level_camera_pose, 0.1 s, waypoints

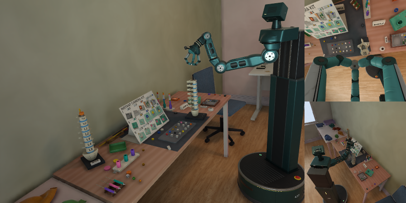R 271 378 1821, -26 97 3, 94 24 26, 18, tips 0 -18 135, 15 8 134, -15 9 135. Base. Camera 841, -4 33 94, 99 12 0
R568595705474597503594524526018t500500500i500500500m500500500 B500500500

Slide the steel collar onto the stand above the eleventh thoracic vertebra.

R567595705474597503594524526003t500505497i494496497m506496497 B443499522
